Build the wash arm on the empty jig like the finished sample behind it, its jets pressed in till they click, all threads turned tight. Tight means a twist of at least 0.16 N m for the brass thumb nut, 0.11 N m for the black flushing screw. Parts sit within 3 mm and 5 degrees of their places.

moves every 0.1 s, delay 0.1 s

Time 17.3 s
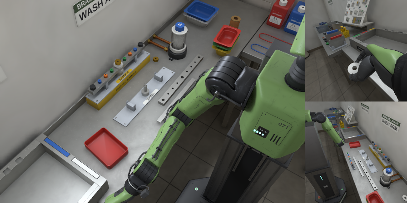C551 R477763330501578437400500499028t516516625i515573625m506545562r490543555e537731426

Rt501519497i503483496 B431500500
Rt500516497i502484496 B430500500
Rt500510498i501490498 B432500500
Rt500512498i500489498 B435500500
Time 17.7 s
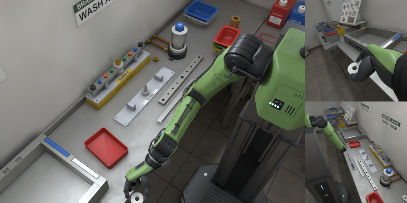C551 R494763355501578437400500499027t516516625i516573625m506545562r490543555e554730451

Rt501515498i502487498 B439500500
Rt501517498i502485497 B444500500
Rt501519497i503483496 B450500500
Rt501520496i502480495 B458500500
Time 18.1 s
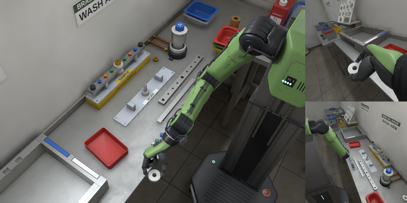C551 R509763377501578437400500499027t516516624i515573626m506545562r490543555e569730473

Rt501518497i502482496 B466500500
Rt500516497i501485496 B474500500
Rt500510498i501490498 B484500500
B493500499
